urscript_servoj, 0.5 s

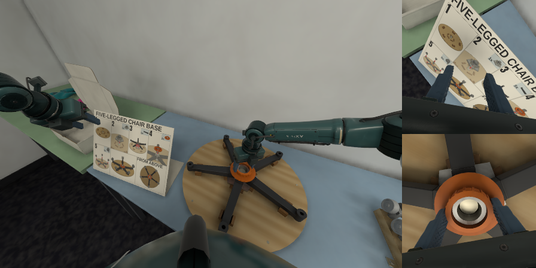R joints 91 42 -114 97 -94 66 45, 470 -204 83, 2 0 -100, 19 -98 0, 68. L joints 96 79 -86 113 73 -67 51, 512 379 306, 61 -1 -79, 19 -97 15, 48. Torso joints 421. Base. Camera 115 -2 579, 77 -3 -64, -4 -100 0
servoj([1.5805, 0.7268, -1.9871, 1.6944, -1.6340, 1.1477, 0.7923]) # right
rq_move(97) # right
servoj([1.6775, 1.3782, -1.5068, 1.9661, 1.2815, -1.1758, 0.8838]) # left
rq_move(143) # left
set_torso([0.421])
set_base([0.000, 0.000, 0.0000])

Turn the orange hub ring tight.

servoj([1.5899, 0.7385, -1.9908, 1.6991, -1.6058, 1.1568, 1.8645]) # right
rq_move(118) # right
servoj([1.6838, 1.3785, -1.5019, 1.9678, 1.2866, -1.1852, 0.8826]) # left
set_torso([0.418])
